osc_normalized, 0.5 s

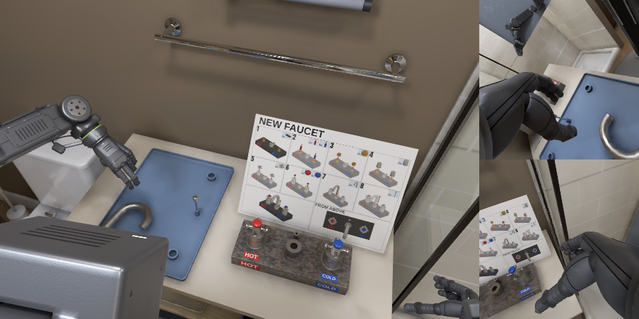R 489 -281 258, 16 74 -65, 92 -35 -18, 81, tips 13 -10 103, 18 89 104, 3 90 105, -11 90 102, -24 88 86. L 404 413 190, 14 -16 -98, 11 98 -15, 51, tips 13 -7 104, 20 -71 105, 5 -71 105, -8 -34 56, -17 -32 50. Base. Camera 77 -153 885, 57 38 -72, 57 -82 1

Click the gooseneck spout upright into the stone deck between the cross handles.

[-0.012, 0.028, 0.011, -0.004, -0.002, 0.000, -1.00, 0.000, 0.000, 0.000, 0.000, 0.000, 0.000, 0.000, 0.000, 0.000, 0.000, 0.000, 0.000, 0.000, 0.000, 0.000, -0.010, 0.027, -0.007, -0.004, -0.002, 0.000, -0.25, 0.000, 0.000, 0.000, 0.000, 0.000, 0.000, 0.000, 0.000, 0.000, 0.000, 0.000, 0.000, 0.000, 0.000, 0.000, -0.284, 0.657, -0.134]
